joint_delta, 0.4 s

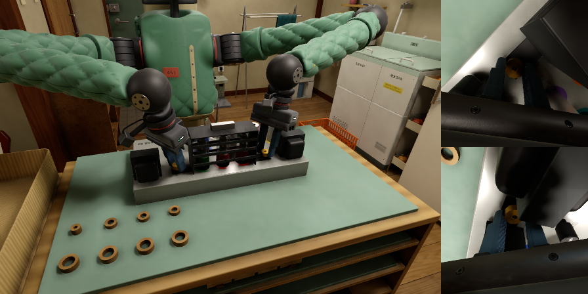R joints 108 40 -105 105 -65 76 -63, 730 -93 84, -14 20 -97, -83 -56 0, 24. L joints 113 48 -110 115 100 -67 9, 725 150 82, 14 -20 -97, -82 -57 0, 24. Torso joints 488. Base. Camera 1303 -129 470, -83 22 -51, 25 97 0

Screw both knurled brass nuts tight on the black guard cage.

R546515450547451405895489 L457498545456583452073490
